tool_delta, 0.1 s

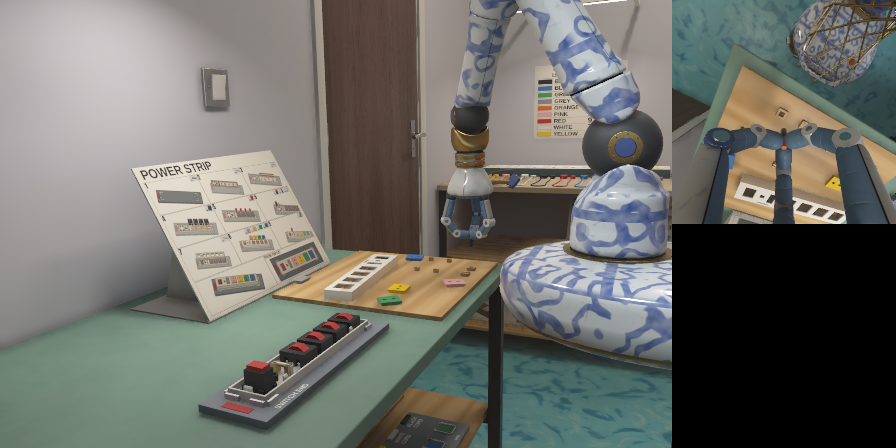R 268 270 1204, 1 100 0, -47 0 -88, 3, tips 0 -10 131, 9 5 132, -8 4 132. Base. Camera 348, -1 19 98, 100 4 0

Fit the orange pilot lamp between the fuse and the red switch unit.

R496532494500500500497t500506496i491495493m510495493 B500500500
